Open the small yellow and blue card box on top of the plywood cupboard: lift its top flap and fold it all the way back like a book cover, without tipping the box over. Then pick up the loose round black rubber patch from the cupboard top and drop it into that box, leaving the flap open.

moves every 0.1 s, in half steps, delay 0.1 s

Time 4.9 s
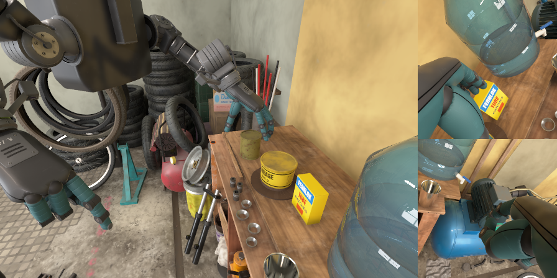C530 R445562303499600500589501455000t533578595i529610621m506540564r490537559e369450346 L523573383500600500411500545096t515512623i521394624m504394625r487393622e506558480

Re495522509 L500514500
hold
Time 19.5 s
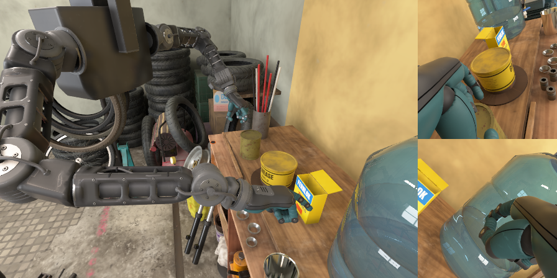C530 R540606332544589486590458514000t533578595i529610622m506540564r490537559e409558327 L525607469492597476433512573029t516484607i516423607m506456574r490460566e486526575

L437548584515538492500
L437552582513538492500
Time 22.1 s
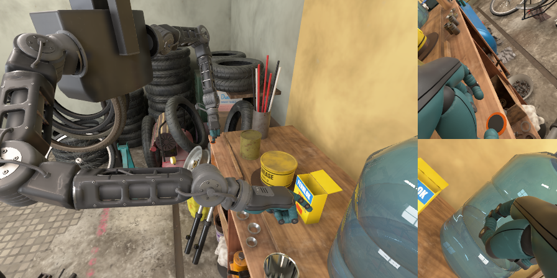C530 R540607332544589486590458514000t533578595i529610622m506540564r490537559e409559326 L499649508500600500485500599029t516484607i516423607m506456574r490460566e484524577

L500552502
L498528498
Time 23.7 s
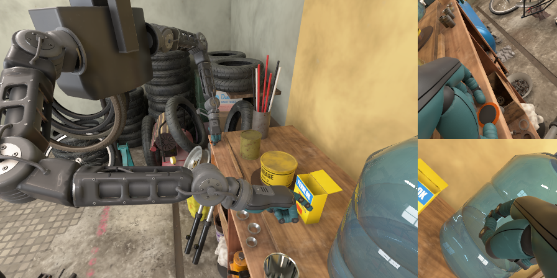C530 R540606332544589486590458514000t533578595i529610622m506540564r490537559e409557327 L500656507500600500485500599017t517476606i517432607m506456574r490460566e481533577

Lt500499500i500501500
Lt500497499i500503499m500500497r500500498
Li500503499r500500497
Li501504499m500500497
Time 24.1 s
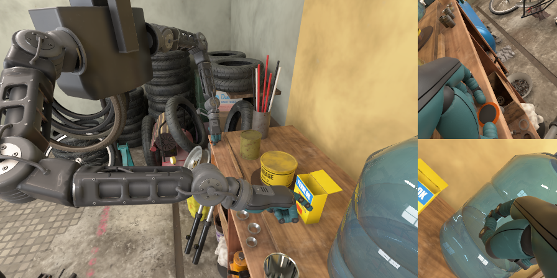C530 R540606332544589486590458514000t533578595i529610622m506540564r490537559e409557327 L500656508500600500485500599017t517476606i517432607m506456573r490460566e481533577

Lm500500497r500500497
hold
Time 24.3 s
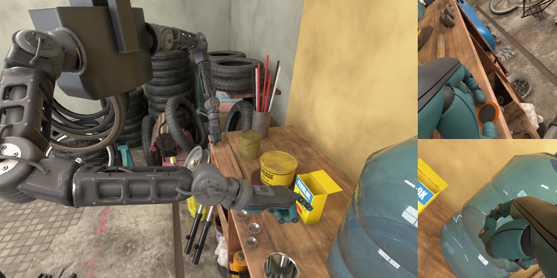C530 R540606332544589486590458514000t533578595i529610622m506540564r490537559e409557327 L500656508500600500485500599017t517476606i517432607m506456571r490460563e481533577

Lt500497499m500500497r500500497
hold
L496500500m500500497r500499497
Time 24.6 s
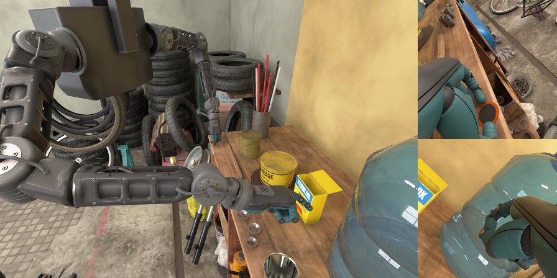C530 R540606332544589486590458514000t533578595i529610622m506540564r490537559e409557327 L500656508500600500485500599017t517475606i518431607m506456568r490460560e481533577

L496494500
L498484500
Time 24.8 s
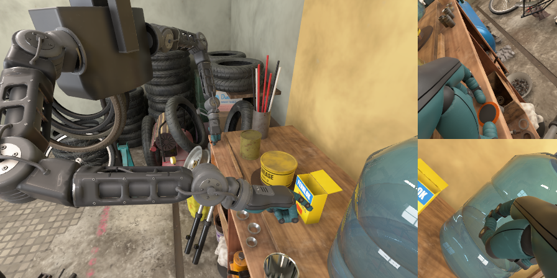C530 R540606332544589486590458514000t533578595i529610622m506540564r490537559e409557327 L500656508500600500485500599017t517475606i518432607m506456566r490459559e481533577

L502476500i500505499m500499498r499499499
L502468502
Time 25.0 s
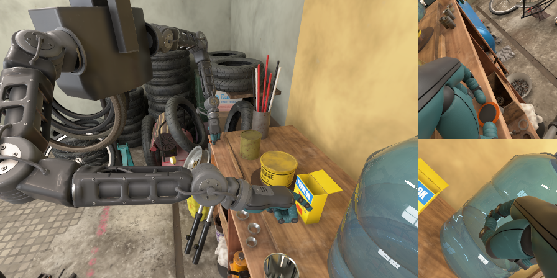C530 R540606332544589486590458514000t533578595i529610622m506540564r490537559e409557327 L500654508500600500485500599017t517475607i518432607m506456566r490459558e481531577

L500462500
L500460500
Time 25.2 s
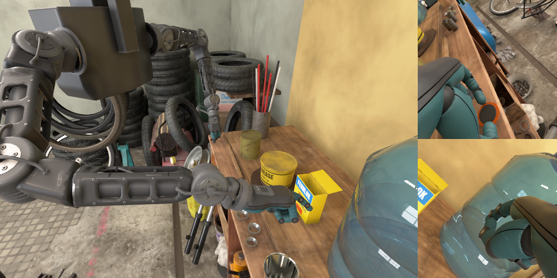C530 R540606332544589486590458514000t533578595i529610622m506540564r490537559e409557327 L500651508500600501485499599017t517475607i517432608m506455564r489458557e482528577

L500474500
L500488500
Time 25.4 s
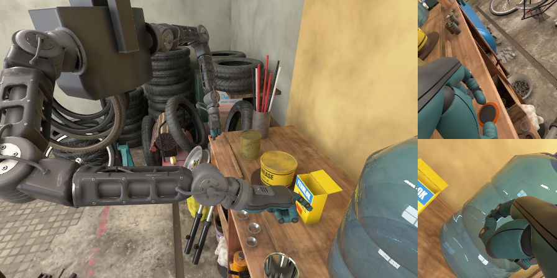C530 R540606332544589486590458514000t533578595i529610622m506540564r490537559e409557327 L500647508500600501485499599017t517475607i517432608m506455564r489458557e483524577

hold
hold
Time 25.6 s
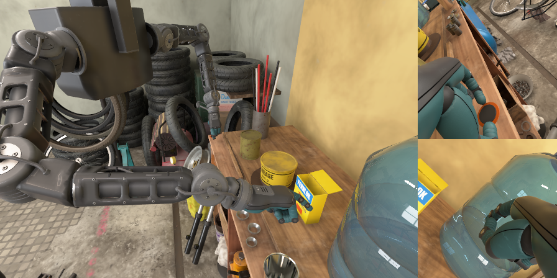C530 R540606332544589486590458514000t533578595i529610622m506540564r490537559e409557327 L500646508500600501485499599017t517475607i517432608m506455564r489458557e484522577

hold
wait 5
Le504498496
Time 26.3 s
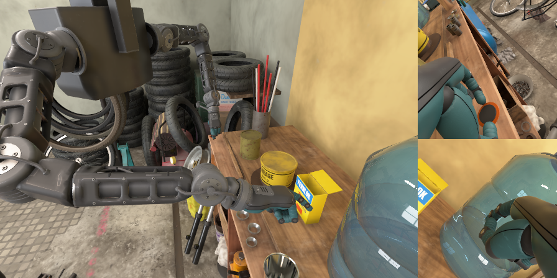C530 R540606332544589486590458514000t533578595i529610622m506540564r490537559e409557327 L500646508500600500485500599017t517475607i517432608m506455564r489458557e484522577

hold
hold
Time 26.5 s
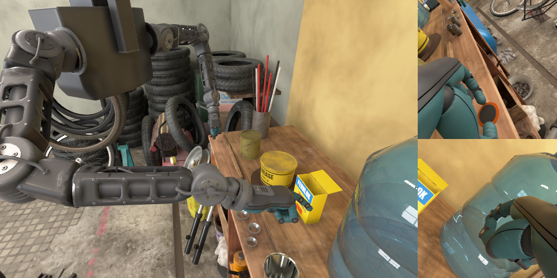C530 R540606332544589486590458514000t533578595i529610622m506540564r490537559e409558327 L500646508500600500485500599017t517475607i517432608m506455564r489458557e484522577

Re500500502 Le507496495
hold
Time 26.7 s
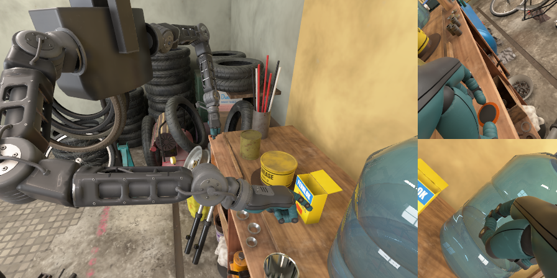C530 R540606332544589486590458514000t533578595i529610622m506540564r490537559e409558327 L500646508500600500485500599017t517475607i517432608m506455564r489458557e484522577

hold
L501476472
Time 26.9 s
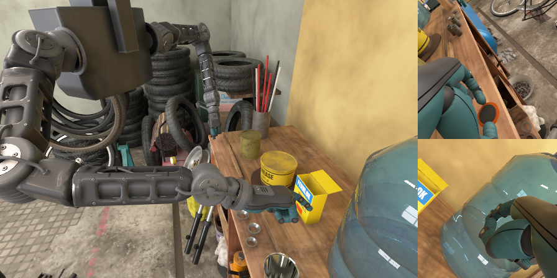C530 R540606332544589486590458514000t533578595i529610622m506540564r490537559e409558327 L500646508500600500485500599017t517475607i517432608m506455564r489458557e485521576

L500448444500500498500
L507434421501500494500e509482495
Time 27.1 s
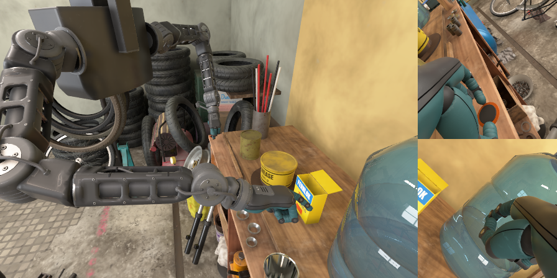C530 R540606332544589486590458514000t533578595i529610622m506540564r490537559e409558327 L500645506500600500485500599017t517475607i517432608m506455564r489458557e486521576

L520440411501500488500
L527448404500502486500
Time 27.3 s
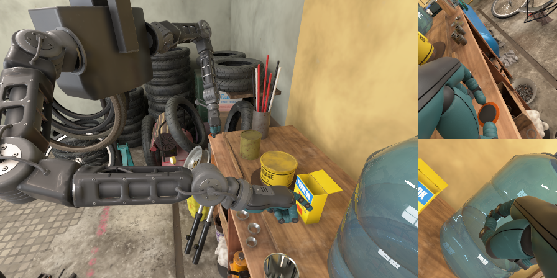C530 R540606332544589486590458514000t533578595i529610622m506540564r490537559e409558327 L501638499502600501484500599017t517475607i517432608m506455564r489458557e487518575

L535454405502500486500
L542458407503500488500
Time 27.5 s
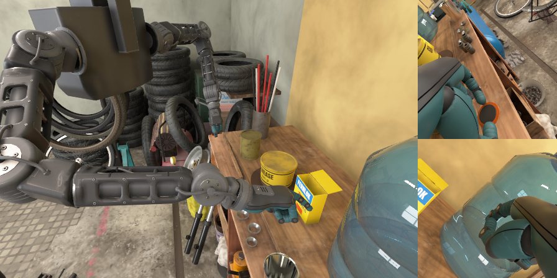C530 R540606332544589486590458514000t533578595i529610622m506540564r490537559e409558327 L503633489507600501485500599017t517475607i517432608m506455564r489458557e485522576

L545460402501502488500
L549464402500502486500
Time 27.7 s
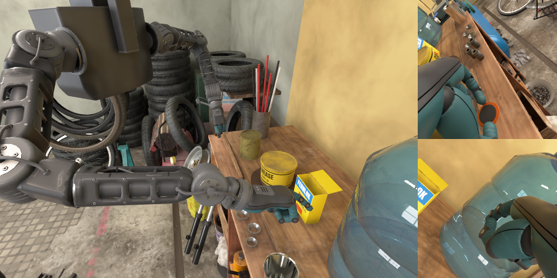C530 R540606332544589486590458514000t533578595i529610622m506540564r490537559e409558327 L507628480511599502485500599017t517475607i517432608m506455564r489458557e479535578

L551468403502500486500
L551472403502500486500
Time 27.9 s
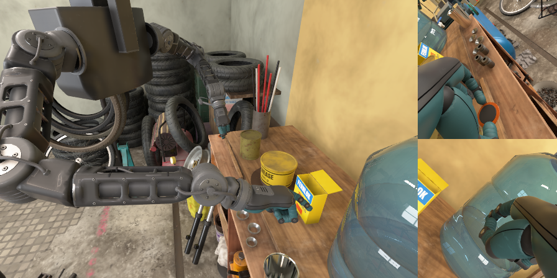C530 R540606332544589486590458514000t533578595i529610622m506540564r490537559e409558327 L512624470515599502486500599017t517475607i517432608m506455564r489458557e476549574

L551472403500500486500
L553474403500500486500
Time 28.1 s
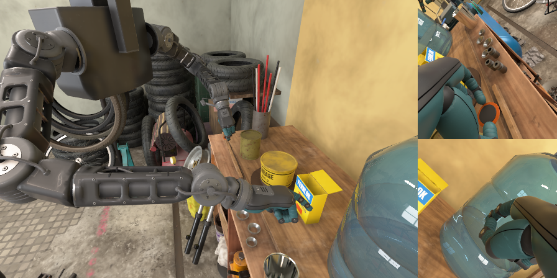C530 R540606332544589486590458514000t533578595i529610622m506540564r490537559e409558327 L518621460520598503486500599017t517475607i517432608m506455564r489458557e477561567

L555474405502500486500
L557476405502502486500
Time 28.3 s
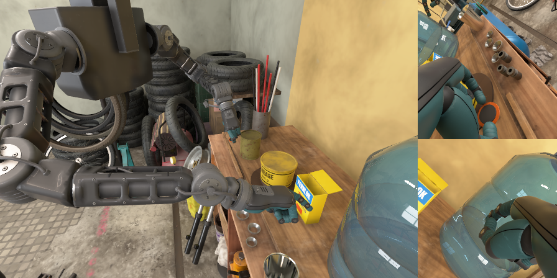C530 R540606332544589486590458514000t533578595i529610622m506540564r490537559e409558327 L523619450525597503486500599017t517475607i517432608m506455564r489458557e480570558

L557478405500502486500
L558480407500500486500
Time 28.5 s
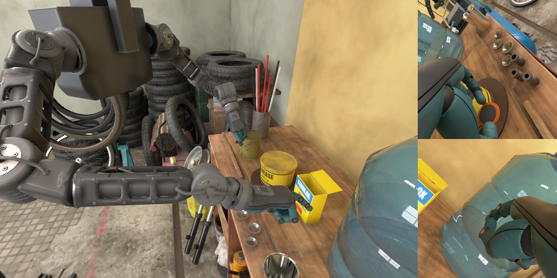C530 R540606332544589486590458514000t533578595i529610622m506540564r490537559e409558327 L529616440529596504486500599017t517475607i517432608m506455564r489458557e484576547

L558482407502500486500
L562484406502500486500
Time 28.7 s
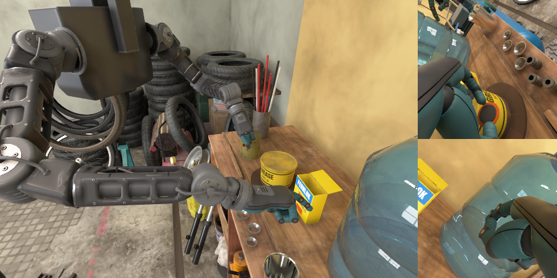C530 R540606332544589486590458514000t533578595i529610622m506540564r490537559e409558327 L535614431534594504487500599017t517475607i517432608m506455564r489458557e488580537

L562484406500500486500
L562486408500500486500
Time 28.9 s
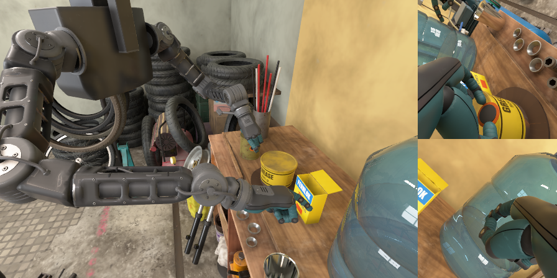C530 R540606332544589486590458514000t533578595i529610622m506540564r490537559e409558327 L541612421538592505487500599017t517475607i517432608m506455564r489458557e492581526

L562488408500502486500
L566492408500502486500
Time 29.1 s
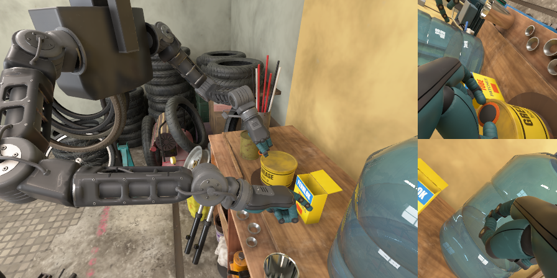C530 R540606332544589486590458514000t533578595i529610622m506540564r490537559e409558327 L548610412542590506487500599017t517475607i517432608m506455564r489458557e495581516

L566494410500500486500
L566496412500500486500
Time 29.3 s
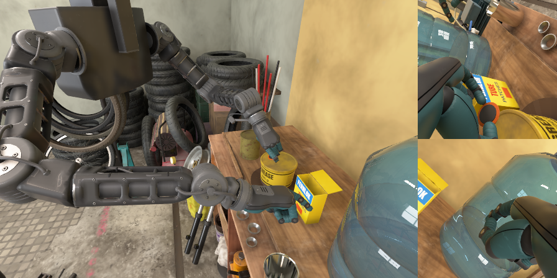C530 R540606332544589486590458514000t533578595i529610622m506540564r490537559e409558327 L555609402547588506488500599017t517475607i517432608m506455564r489458557e498579506

L567500414500502486500
L565506420501502488500
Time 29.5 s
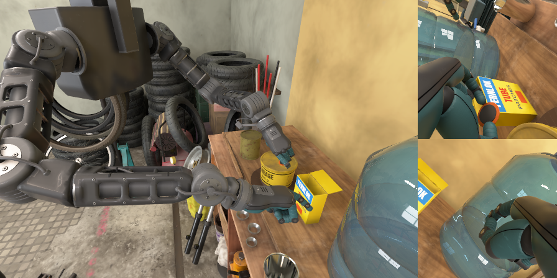C530 R540606332544589486590458514000t533578595i529610622m506540564r490537559e409558327 L561609393551586506487500599017t517475607i517432608m506455564r489458557e500576496

L562514428501500490500
L554522447
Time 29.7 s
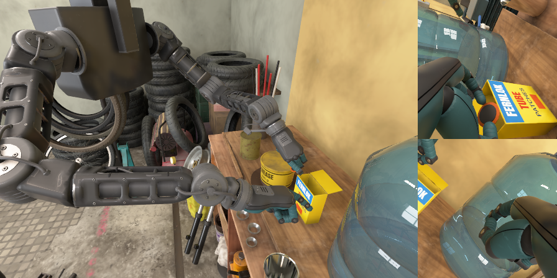C530 R540606332544589486590458514000t533578595i529610622m506540564r490537559e409558327 L568609385554584507488500599017t517475607i517432608m506455564r489458557e502572487

L546528466
L530522484498500498500
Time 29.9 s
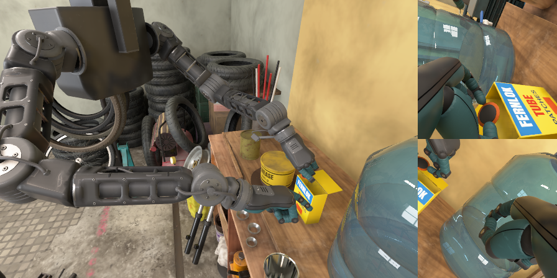C530 R540606332544589486590458514000t533578595i529610622m506540564r490537559e409558327 L574611378556582507488500599017t517475607i517432608m506455564r489458557e502568478

L513512494
Lt499498499i501505498
